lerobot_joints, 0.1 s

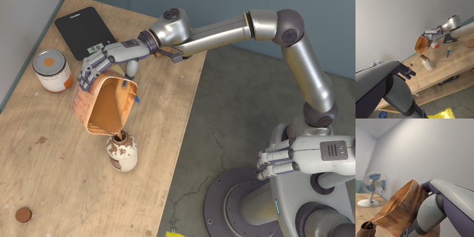R joints 2 31 81 -91 -31 84, 720 -167 1174, 44 59 -67, 75 16 64, 99, tips 16 -4 137, 28 114 136, 5 108 139, -17 108 135. L joints -67 4 82 -39 91 53, 315 65 1296, 0 0 -100, -99 10 0, 106, tips 17 12 136, 28 -115 137, 6 -116 138, -18 -116 134. Camera 617 239 1901, -10 -41 -91, -99 3 10
{"right_j1.pos": 2.4, "right_j2.pos": 31.4, "right_j3.pos": 81.1, "right_j4.pos": -91.4, "right_j5.pos": -31.0, "right_j6.pos": 83.9, "right_grip.pos": 94, "right_thumb_x.pos": 15.6, "right_thumb_y.pos": -4.4, "right_thumb_z.pos": 137.4, "right_index_x.pos": 28.3, "right_index_y.pos": 113.7, "right_index_z.pos": 136.2, "right_middle_x.pos": 5.5, "right_middle_y.pos": 108.5, "right_middle_z.pos": 139.3, "right_ring_x.pos": -16.9, "right_ring_y.pos": 108.3, "right_ring_z.pos": 135.3, "left_j1.pos": -66.8, "left_j2.pos": 4.4, "left_j3.pos": 82.2, "left_j4.pos": -39.5, "left_j5.pos": 90.5, "left_j6.pos": 52.9, "left_grip.pos": 100, "left_thumb_x.pos": 16.5, "left_thumb_y.pos": 12.1, "left_thumb_z.pos": 135.8, "left_index_x.pos": 28.4, "left_index_y.pos": -114.9, "left_index_z.pos": 137.3, "left_middle_x.pos": 5.5, "left_middle_y.pos": -115.6, "left_middle_z.pos": 137.8, "left_ring_x.pos": -17.6, "left_ring_y.pos": -116.0, "left_ring_z.pos": 133.8}

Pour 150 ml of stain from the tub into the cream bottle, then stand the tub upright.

{"right_j1.pos": 2.2, "right_j2.pos": 31.2, "right_j3.pos": 81.1, "right_j4.pos": -91.8, "right_j5.pos": -30.8, "right_j6.pos": 84.0, "right_grip.pos": 79, "right_thumb_x.pos": 17.7, "right_thumb_y.pos": 31.6, "right_thumb_z.pos": 139.4, "right_index_x.pos": 31.3, "right_index_y.pos": 99.4, "right_index_z.pos": 139.2, "right_middle_x.pos": 4.5, "right_middle_y.pos": 84.4, "right_middle_z.pos": 137.0, "right_ring_x.pos": -19.9, "right_ring_y.pos": 102.4, "right_ring_z.pos": 136.3, "left_j1.pos": -66.8, "left_j2.pos": 4.4, "left_j3.pos": 82.2, "left_j4.pos": -39.5, "left_j5.pos": 90.5, "left_j6.pos": 53.0, "left_grip.pos": 100, "left_thumb_x.pos": 16.5, "left_thumb_y.pos": 12.1, "left_thumb_z.pos": 135.8, "left_index_x.pos": 28.4, "left_index_y.pos": -114.9, "left_index_z.pos": 137.3, "left_middle_x.pos": 5.5, "left_middle_y.pos": -115.6, "left_middle_z.pos": 137.8, "left_ring_x.pos": -17.6, "left_ring_y.pos": -116.0, "left_ring_z.pos": 133.8}
